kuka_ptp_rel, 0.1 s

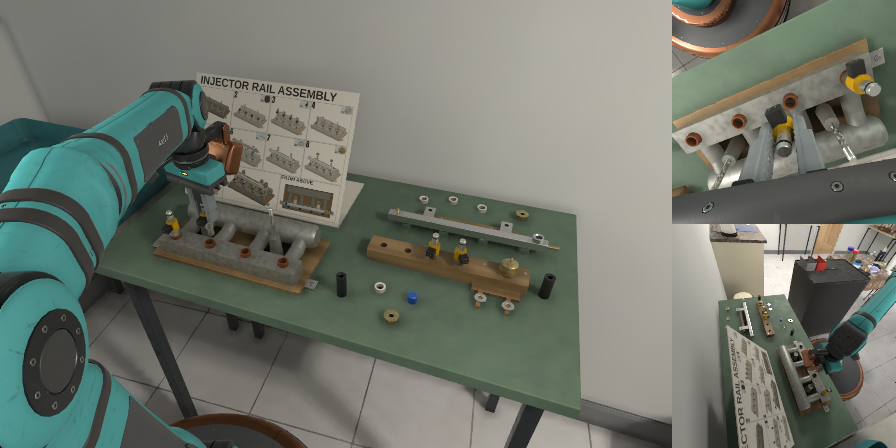R joints -53 -19 121 -1 79 34, 296 313 126, 0 -1 -100, -34 94 -1, 21. Camera 50 -420 671, 48 62 -62, 78 -63 -3

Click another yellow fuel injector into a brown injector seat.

PTP_REL {A1 -0.13, A2 0.03, A3 0.18, A4 -0.02, A5 -0.27, A6 0.35}
GRIP(0.5)
